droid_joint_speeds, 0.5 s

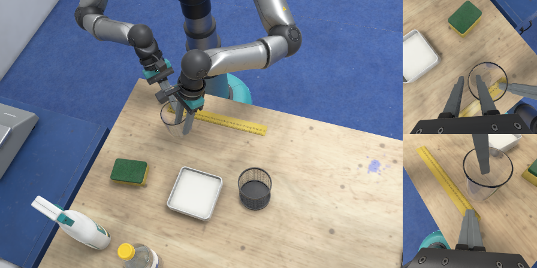R joints 40 24 -65 117 -145 77 26, 375 68 17, 35 42 -84, 75 -66 -1, 0. L joints 45 39 -40 105 -121 92 12, 459 137 68, 26 -23 -94, -54 -84 6, 28. Torso joints 304. Camera 866 473 938, -40 -28 -87, -35 93 -13

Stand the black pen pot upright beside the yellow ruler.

[0.00, 0.00, 0.00, 0.00, 0.00, 0.00, 0.00, 1.00, 0.18, 0.05, 0.09, 0.09, 0.16, 0.22, 0.11, 0.65, 0.000]
